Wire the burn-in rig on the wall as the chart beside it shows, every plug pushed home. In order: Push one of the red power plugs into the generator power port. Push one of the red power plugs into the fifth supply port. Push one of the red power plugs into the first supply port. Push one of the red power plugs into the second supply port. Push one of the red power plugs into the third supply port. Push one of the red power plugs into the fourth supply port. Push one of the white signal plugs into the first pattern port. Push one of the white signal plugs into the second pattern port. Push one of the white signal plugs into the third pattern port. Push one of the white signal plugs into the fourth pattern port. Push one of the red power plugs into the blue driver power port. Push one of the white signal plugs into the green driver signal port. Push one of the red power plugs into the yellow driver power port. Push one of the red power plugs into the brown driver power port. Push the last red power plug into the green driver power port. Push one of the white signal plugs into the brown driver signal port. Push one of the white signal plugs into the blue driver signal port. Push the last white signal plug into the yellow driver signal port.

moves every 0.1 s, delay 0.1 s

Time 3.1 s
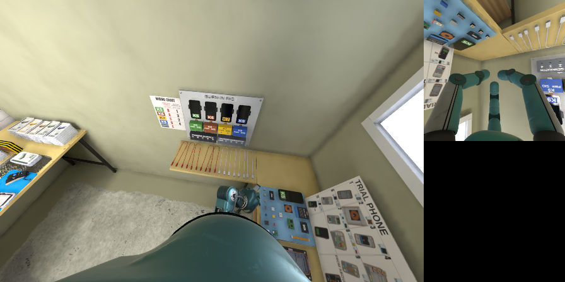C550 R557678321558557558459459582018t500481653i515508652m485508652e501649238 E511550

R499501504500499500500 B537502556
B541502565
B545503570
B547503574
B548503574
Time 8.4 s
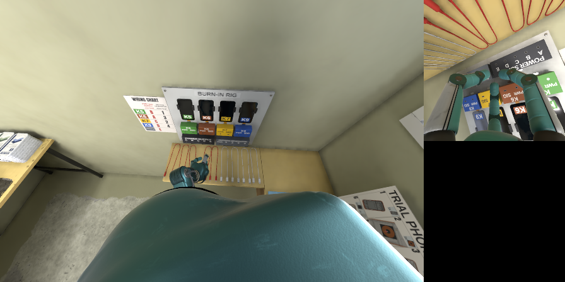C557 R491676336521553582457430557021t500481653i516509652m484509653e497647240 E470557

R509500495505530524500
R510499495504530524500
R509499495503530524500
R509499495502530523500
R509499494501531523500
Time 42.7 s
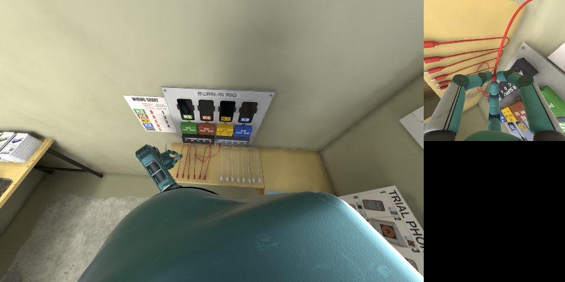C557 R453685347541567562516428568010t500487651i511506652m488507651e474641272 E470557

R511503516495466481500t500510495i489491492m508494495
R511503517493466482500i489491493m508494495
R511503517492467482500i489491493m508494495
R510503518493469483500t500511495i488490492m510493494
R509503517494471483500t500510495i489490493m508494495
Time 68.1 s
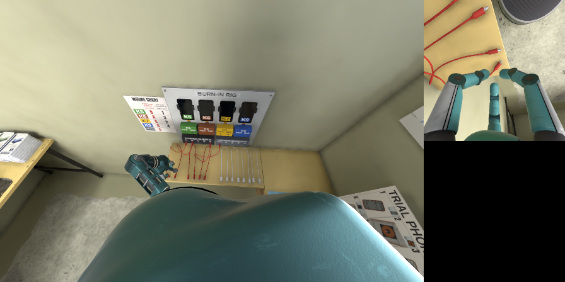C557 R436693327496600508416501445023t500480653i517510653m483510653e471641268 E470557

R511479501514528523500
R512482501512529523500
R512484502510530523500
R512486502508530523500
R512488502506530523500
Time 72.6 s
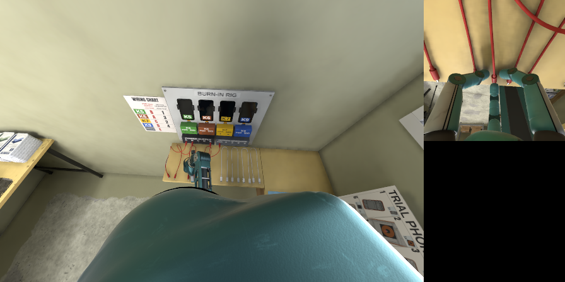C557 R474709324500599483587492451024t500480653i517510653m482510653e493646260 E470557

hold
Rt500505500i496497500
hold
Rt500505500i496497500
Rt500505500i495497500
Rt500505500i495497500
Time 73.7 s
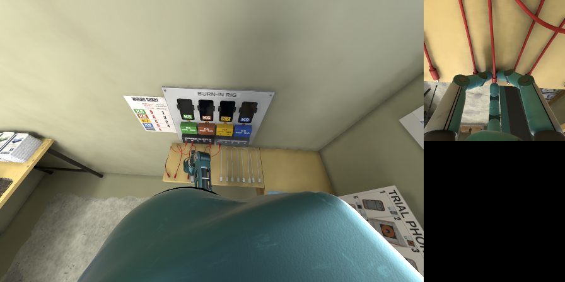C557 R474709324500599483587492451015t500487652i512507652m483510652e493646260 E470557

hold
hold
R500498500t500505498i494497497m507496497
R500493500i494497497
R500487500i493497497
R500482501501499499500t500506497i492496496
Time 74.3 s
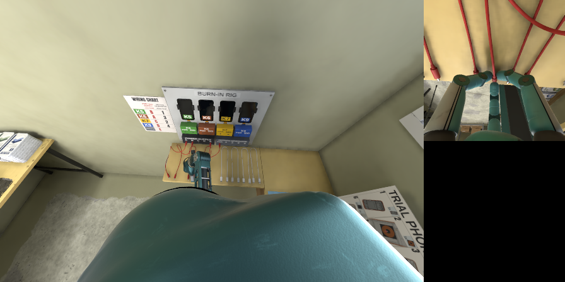C557 R474708324500599483587492451012t500487652i512507652m486508651e494646259 E470557

R500479501503492496500t500507496i491495495m505497497
R500477502506483493500t500508496i490494494m506496497
R500473505509475490500t500508496i489494494m508496497
R500471508510470487500t500509495i488493493m509495496
R501475509510467486500
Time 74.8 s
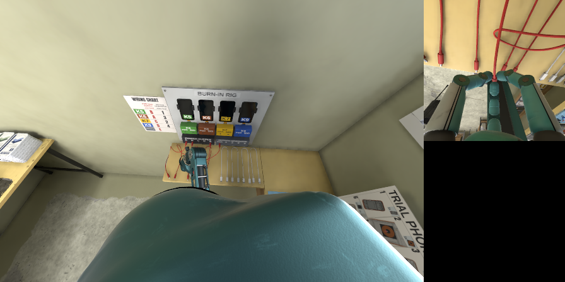C557 R475696326512599494595486472011t500488652i511507651m486508651e493646259 E470557

R502481510510467486500
R502486511510467486500t500509496
R502491510509468485500i488492493
R503495510508469483500i488492493
R504498511507468482500
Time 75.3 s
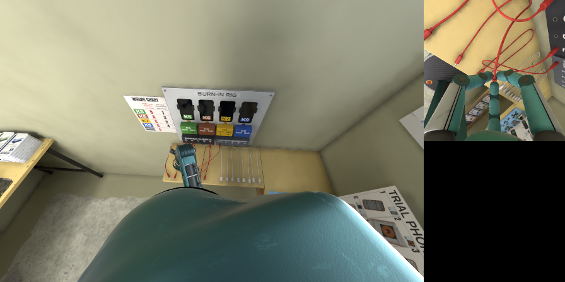C557 R476686332533590528588460527010t500488651i511506651m487508651e490646260 E470557

R504500510506468481500
R504501510505469481500i489492493
R504501510503469480500i489492493
R503502510502469479500i489492493
R503502511500469479500i489492493
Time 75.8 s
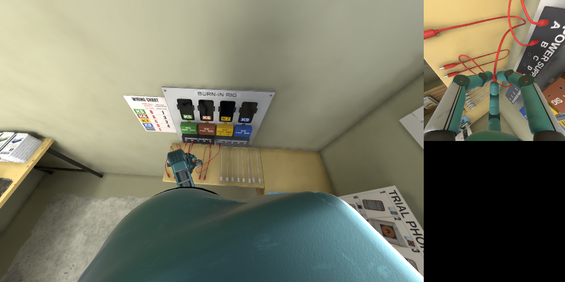C557 R479685339536573558539432562010t500488652i511506651m487508651e490646257 E470557

R503502513499469479500i489491493
R502503515497470479500t500511495i487490492m510494495
R501503516496470479500t501509495i489491493m508496495
R501503519494469479500t501511494i487490492m510494494
R501503522493470480500t501512493i486489490m512493493
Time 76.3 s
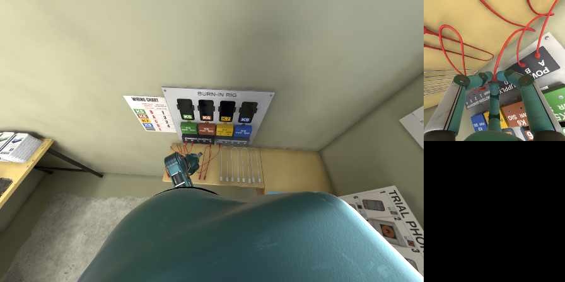C557 R480686347523563574471432567010t500488652i511506651m487508651e489646257 E470557

R500503524494472481500t501513493i484488489m514492492
R500503525495475482500t501513493i484488489
R500503522496479485500t501513493i484488489
R500502517497484489500t501513493i484488489m513493492
R500501509499491493500t501511494i487489491m511494494
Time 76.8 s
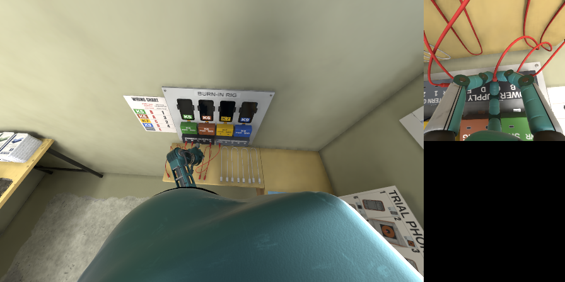C557 R480688359508566574422458546010t500488651i511506651m487508651e487645264 E470557

Rt501509496i490490494m508496496
R500500499500500500500t501509496i490490493
Rt501509496i490490493m508496496
Rt501509495i489490493
R500500503500501500500t501509495i489490493m507496496
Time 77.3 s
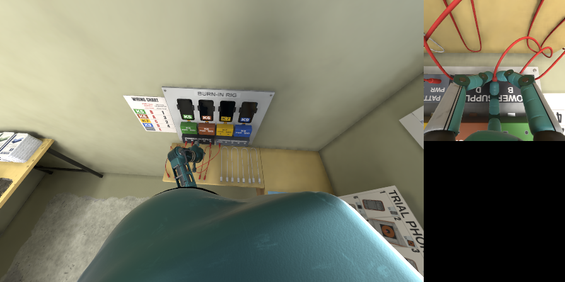C557 R480688362506567574416463540010t500488652i511506651m487508651e487645265 E470557

R500500507t501509495i489490493
R501499508500501500500t501509495i489490493
R501499506t501509495i489490493
R500500503t500509496m510494494
R500500502
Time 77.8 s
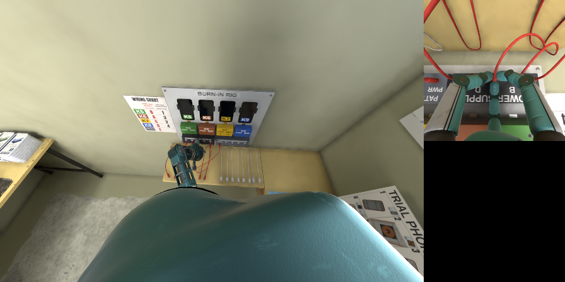C557 R481688365507567574417463541010t500488651i511506651m487508651e486644268 E470557

R500499502
R500499502
R500498501503500500500
R500498500507500500500
R500500499512500499500
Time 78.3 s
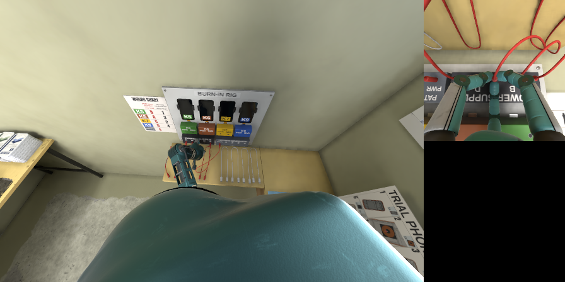C557 R481687365507566575417462541008t500489651i511506651m488507650e486644268 E470557

R500500498516500499500
R500499499512500500500t500509496
R500499499505500500500
hold
hold
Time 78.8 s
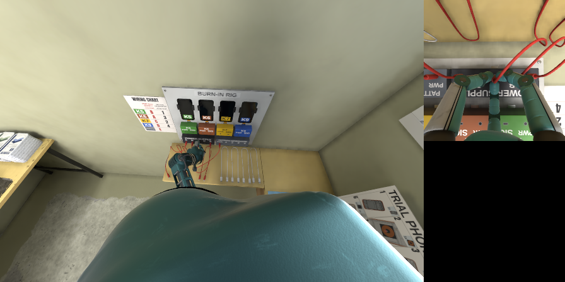C557 R480687365508550586416456533006t500489652i510506651m490506649e488646261 E470557

R499502500505501499500
R499504499511502499500t500513493i483490490m512493493
R499504499513502499500t500514492i482489488m513492492
R499504500511502500500t500515492
R500503502507501500500m513492492
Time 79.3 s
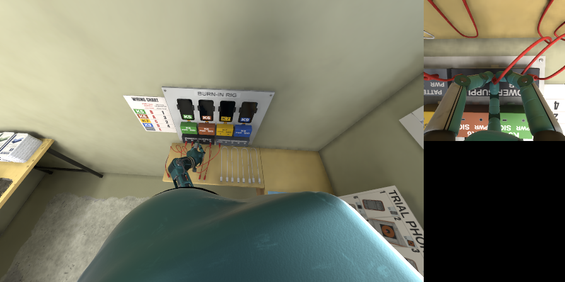C557 R480688365510538592416454529005t500489652i510506651m491505649e488646259 E470557

R500501503
R500500504t500516491i480489487m515492491
R500500505t500518489i478487484m517490488
R500500505t500520488i475486482m520489486
Rt500521487i474485480m521488485
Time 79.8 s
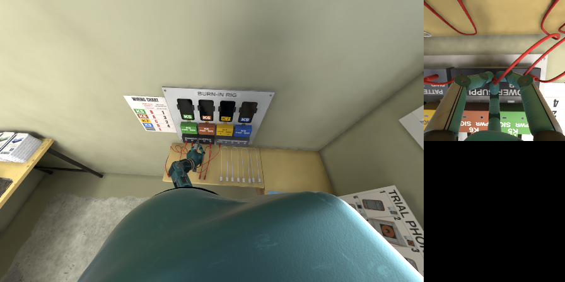C557 R480688366511532594416452526005t500489651i510506651m491505649e488646259 E470557

hold
hold
R500501506501500500500
R500502507502499500500
R501502509
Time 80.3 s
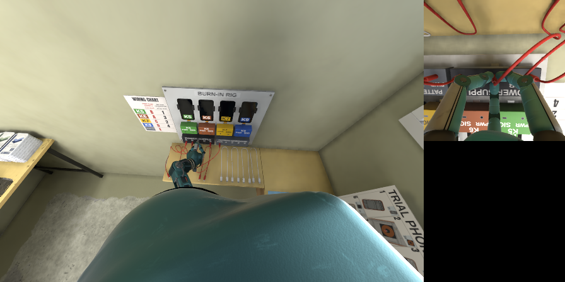C557 R480688367511531594416452526005t500490651i510506651m491505649e488646260 E470557

R501501509501500500500
R500501510
R500501512
R501501513
R501501513
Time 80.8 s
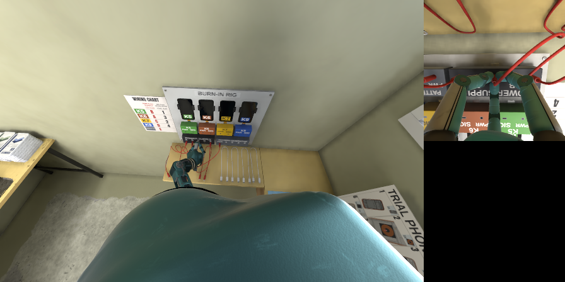C557 R481688369510529595416451524005t500490651i510506651m491505648e488646261 E470557

hold
hold
R501500505
R501500500
R500500497
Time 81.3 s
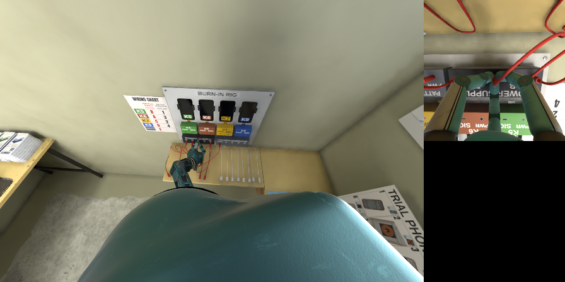C557 R481688368510530595416451524005t500490651i510506651m491505649e488646261 E470557

R500500496
R500500496t500515491i480489487m515492491
Rt500516491i479488486m516491490
Rt500519489i477486483m518489487
Rt500521487i474485480m521488484
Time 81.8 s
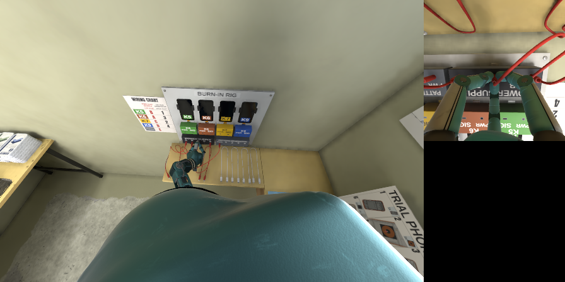C557 R480688367510530595416451524005t500489651i510506651m491505649e488646259 E470557

hold
R500500498t500518489i477487483m518489487
R500499499t500507496i489494493m508495496
Rt500496500i502501500m497502502
Rt500492501i506504501m493504503
R500499496t500492501i507504501m492505503
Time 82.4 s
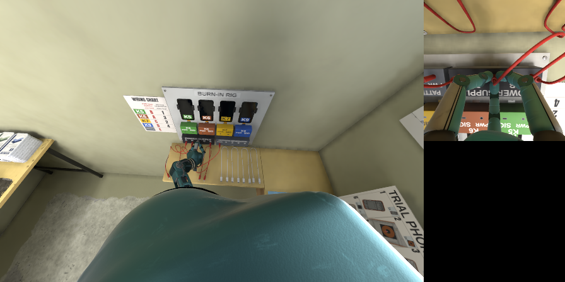C557 R480688367510530595416451524008t500487652i511506651m490506650e488646259 E470557

R500499490i507504501m493504503
R499494483t500499500m497501501
R498485476
R499481477499504504500i499500500
R500480483497511510500i498499500m501500500
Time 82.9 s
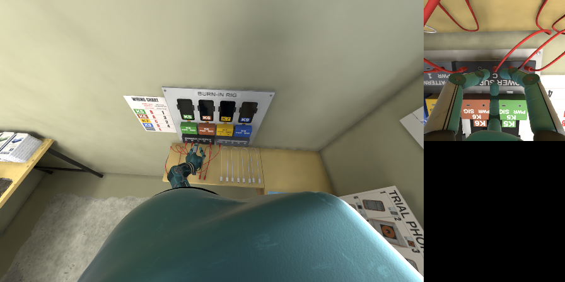C557 R480684358511531595417451525023t500481652i518511652m483510653e491647253 E470557

R500481487496517517500
R500483487498521523500
R501486487501523526500
R502489488503525527500
R504492489503526526500
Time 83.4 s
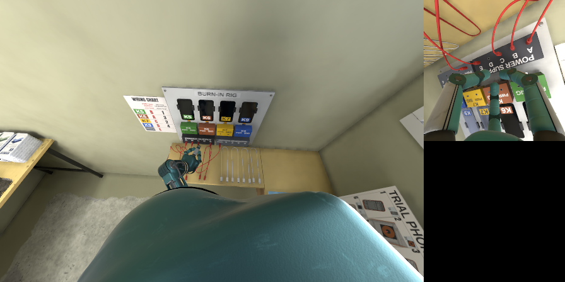C557 R481675350530540587455426550021t500481652i516509652m484509653e491647253 E470557

R506494490504525525500
R506496490504525525500
R505498490503526525500
R505499489502527525500
R505500489502527525500
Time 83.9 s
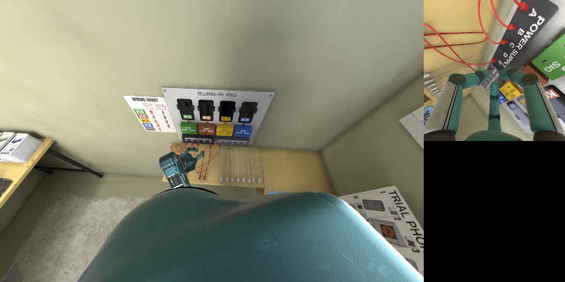C557 R484673344546554570521416550021t500481652i516509652m484509653e490647255 E470557

R504501488501527524500
R504501488500527524500
R504502488499527523500
R505504487497527522500
R505506487496528522500
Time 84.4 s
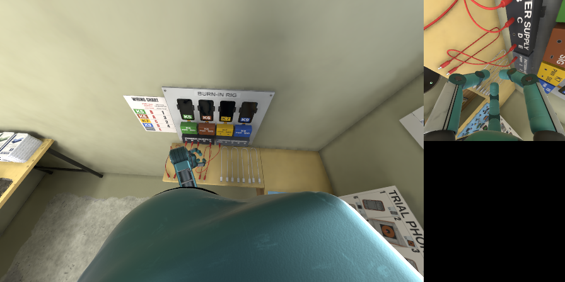C557 R486674336548575545575439523021t500481652i516509652m484509653e491647257 E470557

R505509487495530521500
R506513487494530519500
R506516488493530518500
R506520489491530517500
R506524490490530517500
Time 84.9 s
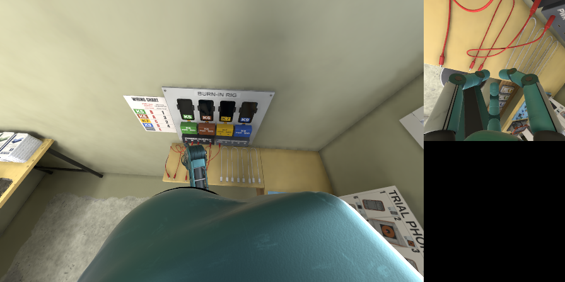C557 R488681328531594512593472478021t500481652i516509652m484509653e493647256 E470557

R506526491490529516500
R505528492491527515500
R503527493492522513500
R503523495494517511500
R502515497497511508500
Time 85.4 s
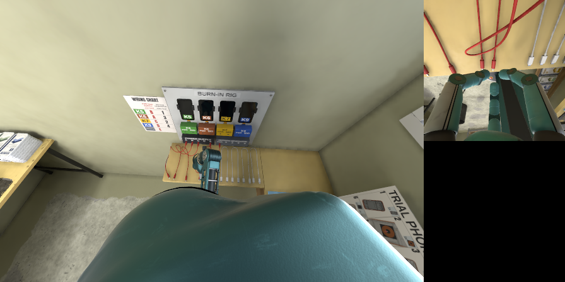C557 R490696323502599486577489438021t500481652i516509652m484509653e495647255 E470557

R501507499
hold
hold
R500501500
R500511500
R501521500
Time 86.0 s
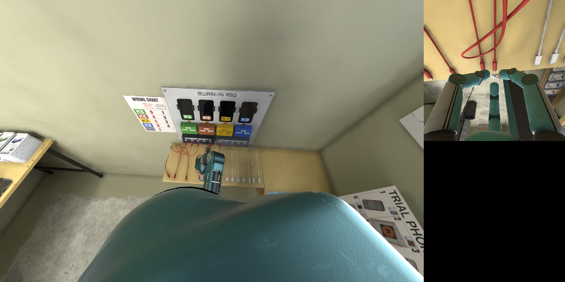C557 R490699323496599484574492433021t500481652i516509652m484509653e496647255 E470557

R501520500
R501514501
R500509501
R500505500
R499504499
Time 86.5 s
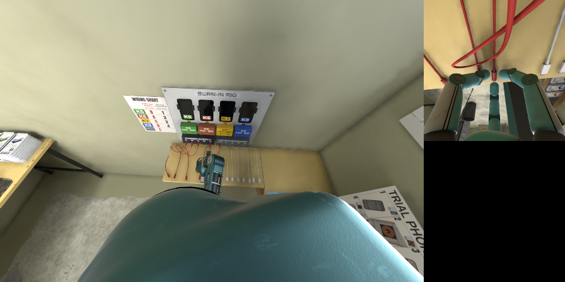C557 R491708323496599484574492433021t500481652i516509652m484509653e496647255 E470557

R499504497
R500503498
hold
hold
hold
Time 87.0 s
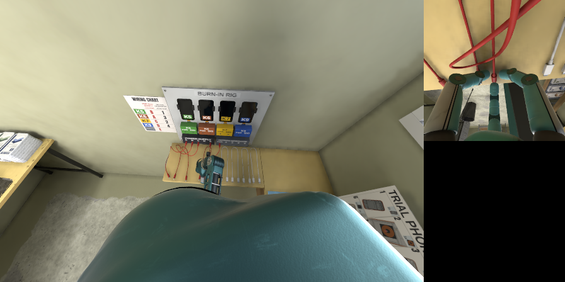C557 R490709322496599484574492433021t500481652i516509652m483510652e495647254 E470557

Rt500501500i499499500
R500502500t500505500i496498500
hold
Rt500505500i496497500
Rt500501500i496497500
Rt500501499i498499499m502499499
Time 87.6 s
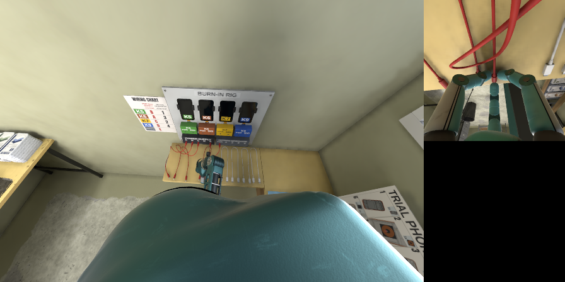C557 R490709322496599484574492433016t500485653i513508653m483510652e495647254 E470557

Rt500504498i495497497m506496498
hold
hold
R500498501t500505498i495497497m507496497
R500493501
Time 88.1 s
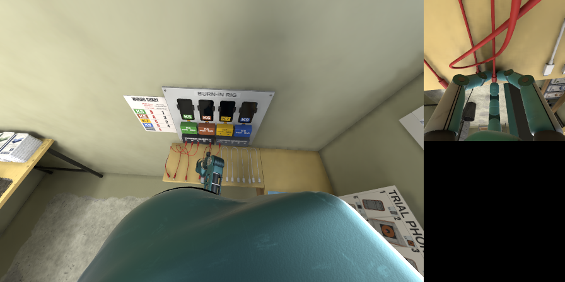C557 R490709322496599484574492433014t500486652i512507652m484509652e495647254 E470557

R500487500t500506497i494496496m506496497
R500482500500499499500t500507497i492496496
R500480501502492496500t500508496i491495495m504497498
R498478503504484493500i491494495m505496497
R497475505506476489500t500509496i490493494m506496497
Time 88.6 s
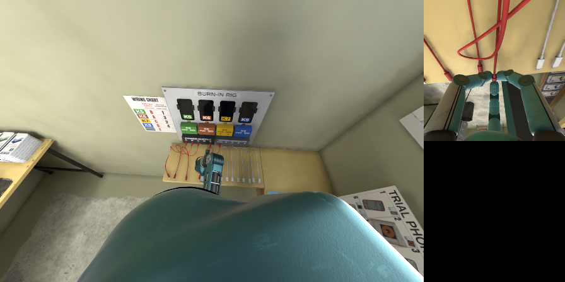C557 R490702322500599486577491437011t500487652i511507652m487507651e495647254 E470557

R497473507507470487500t500509495i489492493m507495496
R497475508507467486500t500510495i488492493m508495496
R497480508507467486500i489492493m507495496
R496485509506468486500i489492493m507495496
R496489510505468485500i489492493
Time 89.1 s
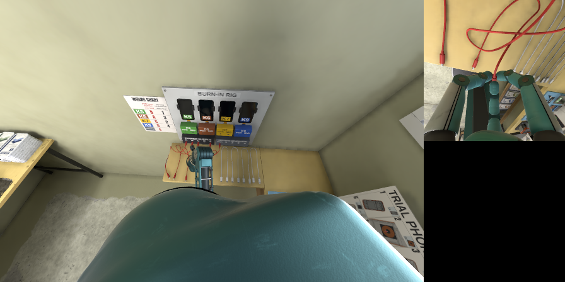C557 R490688326527596507595475484010t500487652i511506651m488507651e494647256 E470557

R496494510505468484500i489492493
R497497509505469483500i489492493
R497499508504469483500i489491493
R497500509503468483500i489491493
R498501509503468482500i489491493
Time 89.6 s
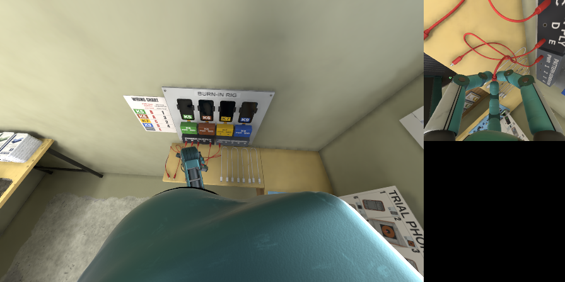C557 R488685333542583537577446535010t500487652i511506651m488507651e492647256 E470557

R498502509502469481500t500511494i488490492m509494495
R498502509501470481500t500509495i490491493m507495496
R498502510500469481500i490491493m507495496
R498501511499469481500i490491493m507496496
R499502513498470481500i490490493
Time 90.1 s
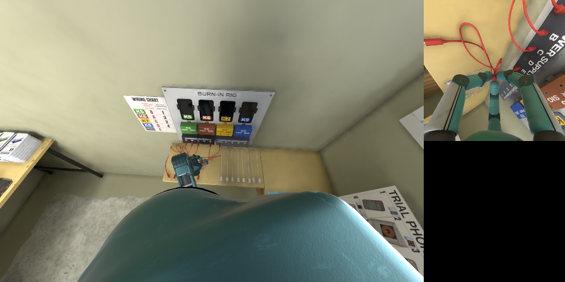C557 R487685339538567564522427564010t500487651i511506651m488507651e492647253 E470557

R499502514496470480500t501511495i488489492m508494495
R500503516495470480500t501510495i490490493m506496496
R502503520494470481500t501511495i488489492m508494496
R504503523493470481500t501512493i487488490m510493494
R505503525493472482500t501514493i485487489m512492493
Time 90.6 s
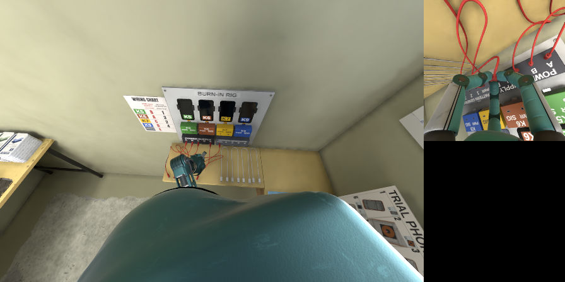C557 R487686348520562576457436564010t500487651i511506651m488507651e491647254 E470557

R506503525493475483500t501514493i485487489
R505503523495480485500t501514493i485487490
R503502518496485488500t501514493i485487490
R502501509498492494500t501512494i488488491m508494495
Rt501510494i489489492m506496496
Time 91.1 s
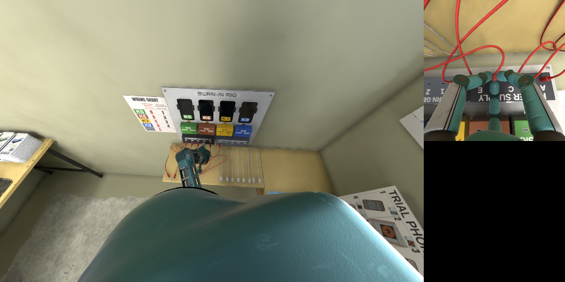C557 R489688360507567574418462542009t500488651i511506651m488507651e490646262 E470557

Rt501510495i490489493m505496497
Rt501510495i490489493m505496497
Rt501510495i490489493m505496497
R499500504t501510495i490489493m505496497
R499499509t501510495i490489493m505496497
